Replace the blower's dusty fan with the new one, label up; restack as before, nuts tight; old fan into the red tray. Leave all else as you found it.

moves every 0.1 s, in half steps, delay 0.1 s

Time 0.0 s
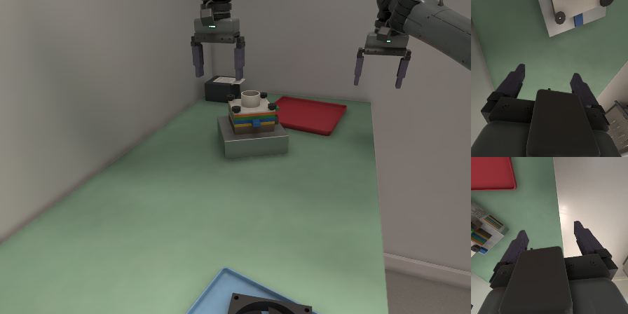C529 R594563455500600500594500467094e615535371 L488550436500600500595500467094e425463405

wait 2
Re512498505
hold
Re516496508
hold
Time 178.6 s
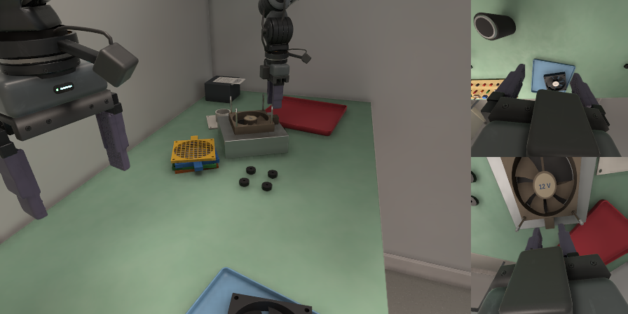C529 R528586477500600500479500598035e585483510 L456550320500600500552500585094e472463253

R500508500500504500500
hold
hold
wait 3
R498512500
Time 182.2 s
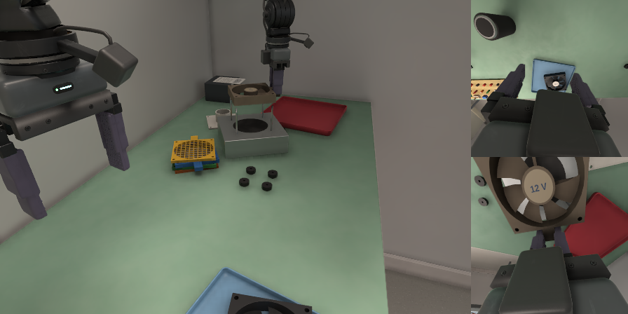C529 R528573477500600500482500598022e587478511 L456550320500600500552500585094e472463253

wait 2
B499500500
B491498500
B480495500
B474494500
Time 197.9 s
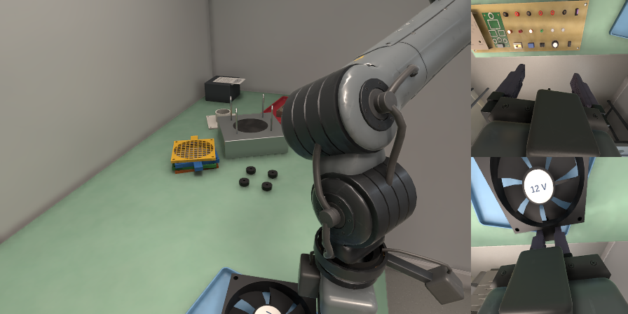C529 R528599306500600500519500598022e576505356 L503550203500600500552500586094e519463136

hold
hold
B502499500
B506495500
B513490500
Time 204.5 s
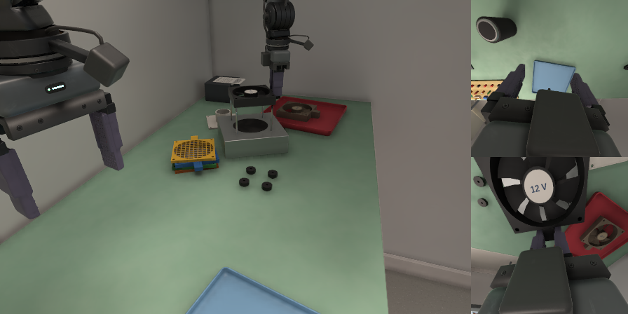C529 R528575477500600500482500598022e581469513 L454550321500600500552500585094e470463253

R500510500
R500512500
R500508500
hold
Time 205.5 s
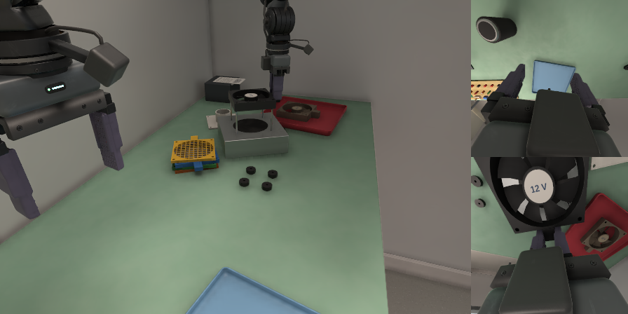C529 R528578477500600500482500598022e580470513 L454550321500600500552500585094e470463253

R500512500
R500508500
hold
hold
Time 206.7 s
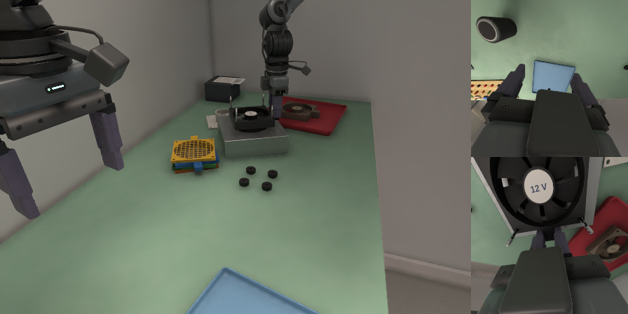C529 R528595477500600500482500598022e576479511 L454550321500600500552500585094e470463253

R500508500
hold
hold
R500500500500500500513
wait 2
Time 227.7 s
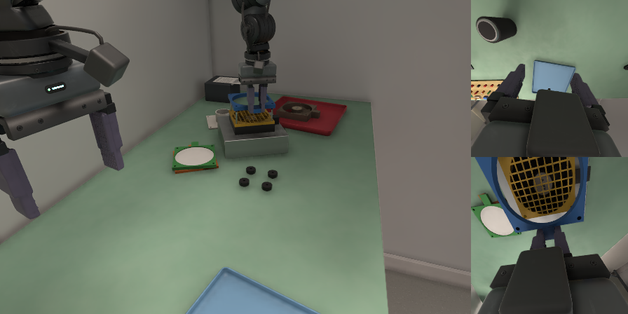C529 R512580454499600500598501517021e543465504 L454550321500600500552500585094e470462253

hold
hold
R500502500
R500506500
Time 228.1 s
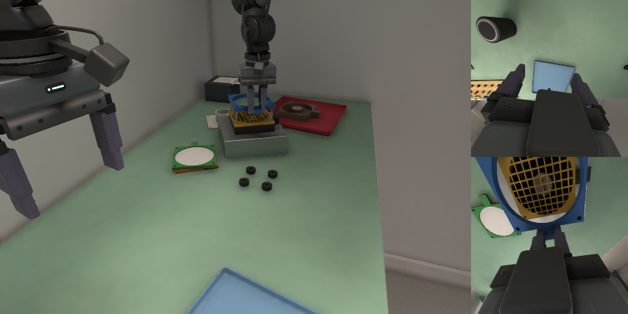C529 R512581454499600500599501517021e544465504 L454550321500600500552500585094e470462253

R500510500
R500512500
R500508500
hold
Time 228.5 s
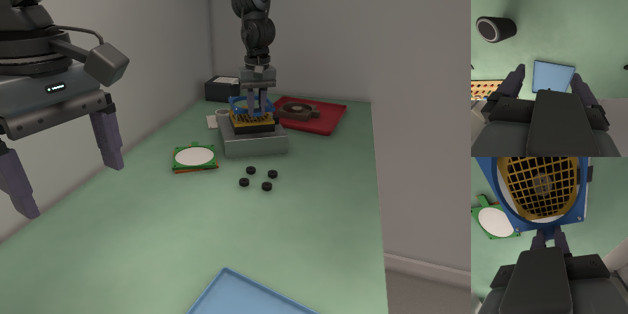C529 R512583454500600500599501517021e543466504 L454550321500600500552500585094e470462253

hold
R500512500
R500524500
R501528498
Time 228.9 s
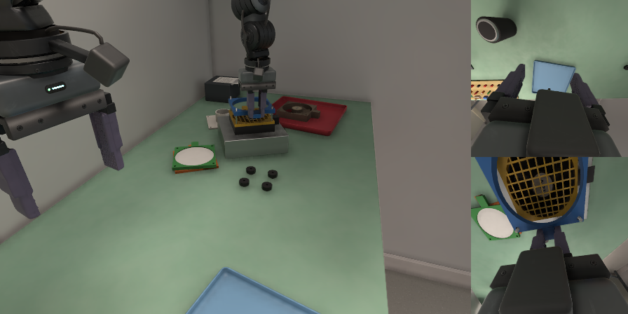C529 R512586454500600500599500517021e543468503 L454550321500600500552500585094e470462253

R500526500
R500522500
R500514500
R500506500
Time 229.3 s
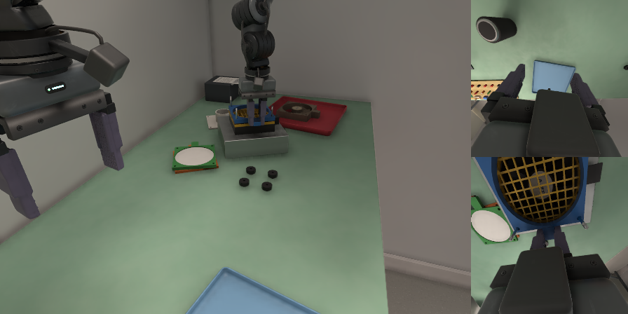C529 R512590454500600500598501517021e542471502 L454550321500600500552500585094e470462253

hold
hold
R500500500500500500514
hold
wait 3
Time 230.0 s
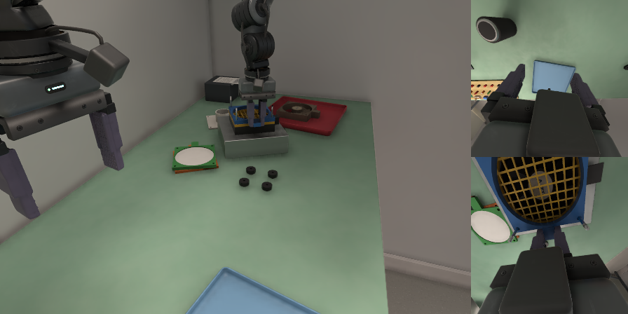C529 R512590454500600500599500517030e542471502 L454550321500600500552500585094e470462253

hold
hold
hold
R500484500e507500502
R498464500500508500500e519496510
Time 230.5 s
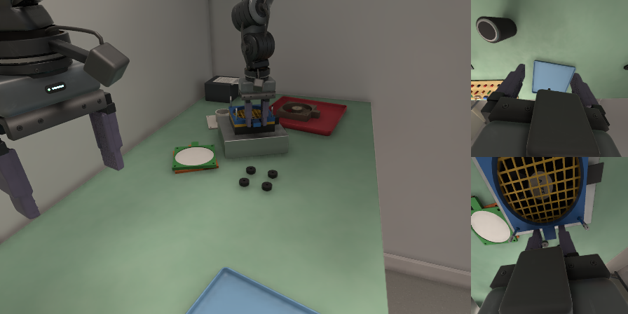C529 R512588454500600500599500516035e543471503 L454551321500600500552500585094e470463253

R490450502500540500500e519488512
R479444505500572500500
R459450508500588500500
R441460512500596498500
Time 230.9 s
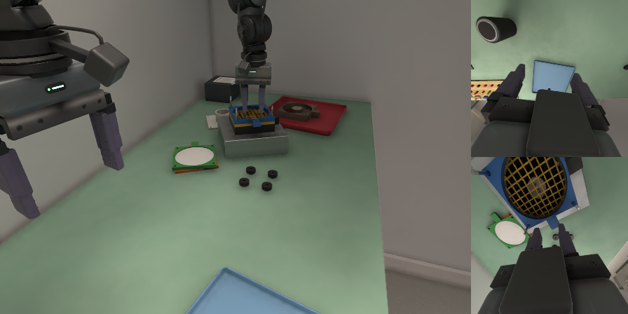C529 R505577456499600500592500462035e545468504 L454550321500600500552500585094e471463253

R430472515500600498500
R428482515500600500500
R427492513500598500500
R426500516500598500500
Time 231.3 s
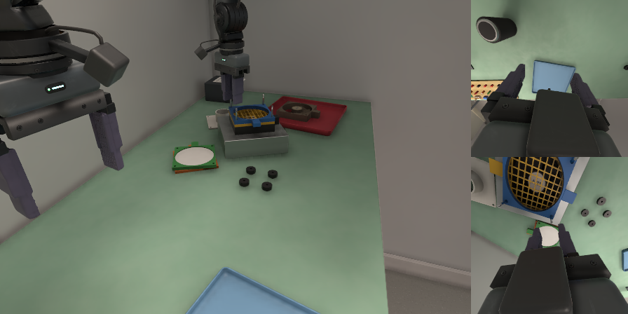C529 R491573458500600500549500413035e540470501 L454550321500600500552500585094e470463253

R428516515500598500500
R433532514502598500500e464532470
R443546512502598501500e467542467
R451554510500598502500e474546467
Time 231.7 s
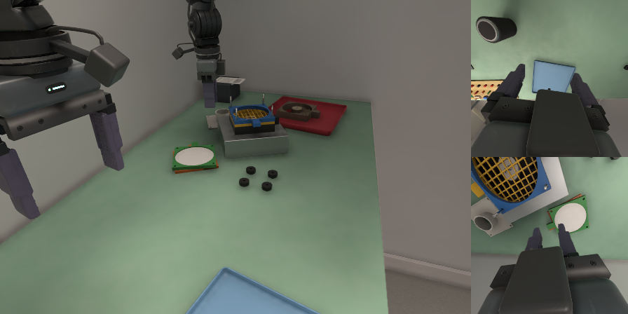C529 R476579461500600500475500403035e532478495 L454550321500600500552500585094e470463253

R459564510500598502500e477552464
R463566507500598502500
R470566505500594500500
R475562506500586500500
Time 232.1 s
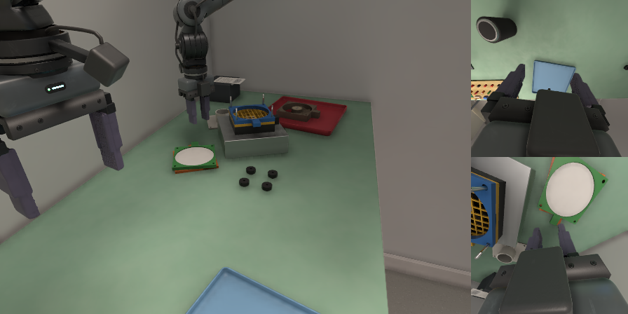C529 R467596463501600499411500454035e528490486 L454550321500600500552500585094e470463253

R481550505502568501500
R486536503502550501500
R490522502500532502500
R494512501500518500500
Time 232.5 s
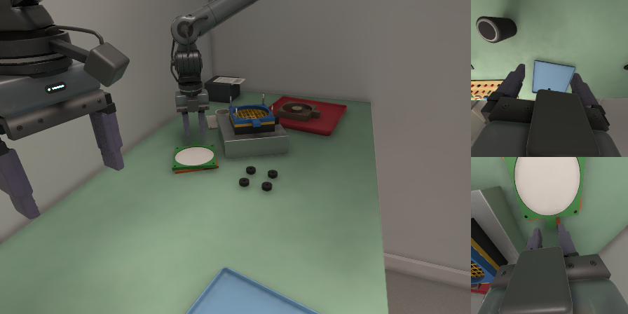C529 R464602463500600500401500485035e526497480 L454550321500600500552500585094e470463253

R499506502500508500500
hold
R500500500
R500500500500500500500
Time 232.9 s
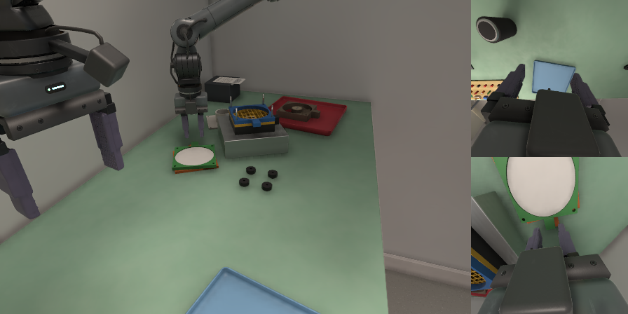C529 R464603464500600500401500488035e526497479 L454550321500600500552500585094e471463253

hold
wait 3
R498512500
R498526500
R500532498
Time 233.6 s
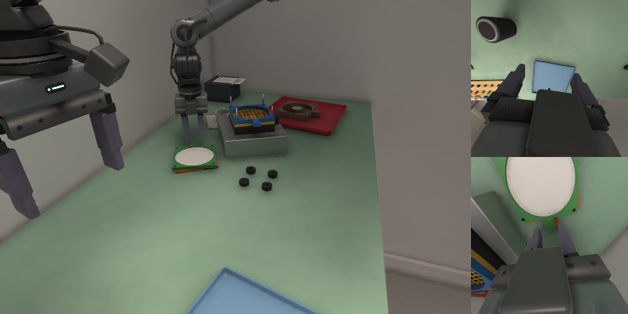C529 R464606464500600500401500488035e526499477 L454550321500600500552500585094e470463253

R500532500
R500526500
R500516500
hold
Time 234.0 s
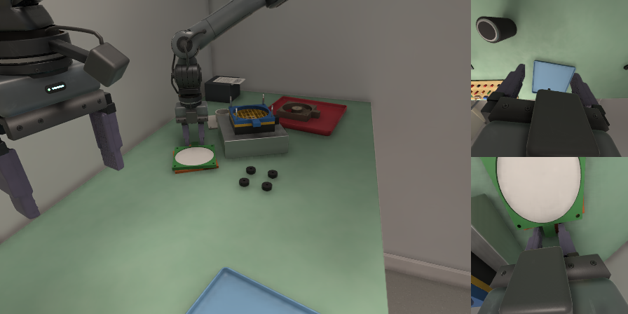C529 R464612464500600500401500489035e525501474 L454550321500600500552500585094e470463253

hold
hold
R500500500500500500465
hold
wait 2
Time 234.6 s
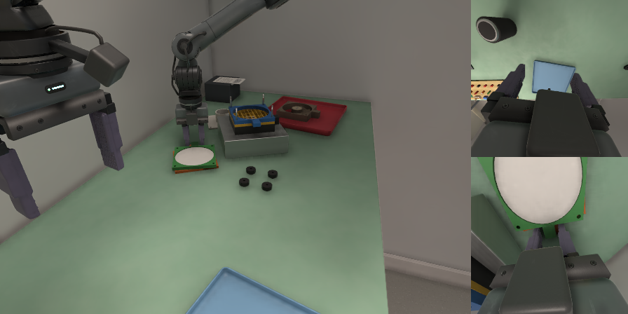C529 R464612464500600500401500488033e525501474 L454550321500600500552500585094e471463253

hold
hold
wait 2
R500494500
R500486500500502500500
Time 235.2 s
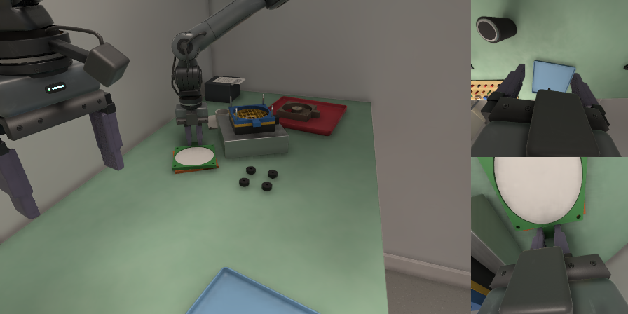C529 R464611464500600500401500488021e525501474 L454550321500600500552500585094e471463253

R504464501500514500500
R511444503500528500500
R522426507500538500500
R532416507500544498500
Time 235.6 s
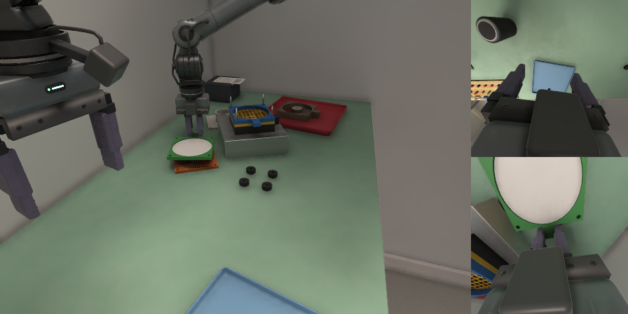C529 R467600464499600500400499508021e530498483 L454550321500600500552500585094e471463253

R541412509500546498500e544470555
R547414509500548500500e541452558
R559422513500548500500e543438560
R571434512498548499500e547434557
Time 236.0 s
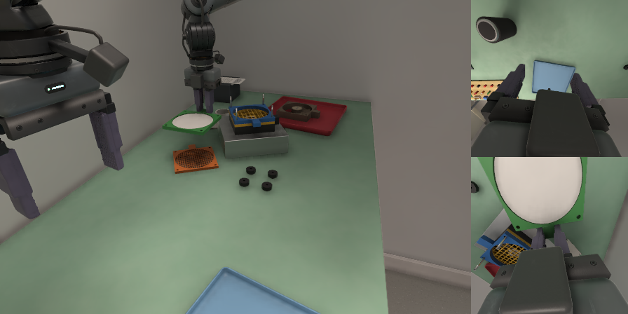C529 R477581467499600501410498543021e540488496 L454550321500600500552500585094e471463253

R581448513498550499500e554434553
R591462517498550499500e561440547
R597476518498548499500e573460540
R599488517500548498500
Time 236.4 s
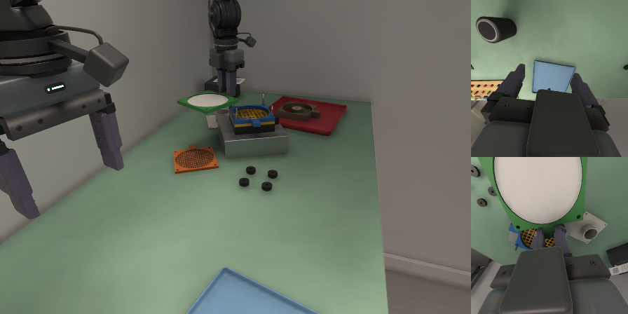C529 R496572471499600500432499573021e554476507 L454550321500600500552500585094e471463253

R597496518500548498500
R597502518500548498500
R593506517500546500500
R586512514500542500500
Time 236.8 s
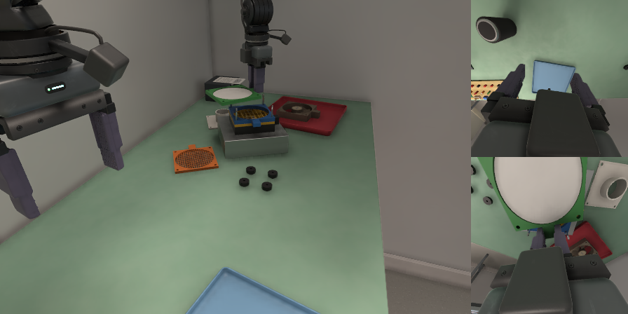C529 R518572475500600501463499593021e574475511 L454550321500600500552500585094e471463253

R562518512498534500500
R539524509500524500500
R519522504500514500500
R506516501500506500500
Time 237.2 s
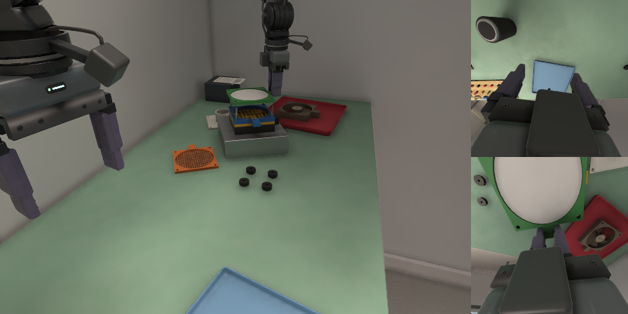C529 R528577477500600500482500598021e584476512 L454550321500600500552500585094e471463253

R500508500
hold
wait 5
R500500502
hold
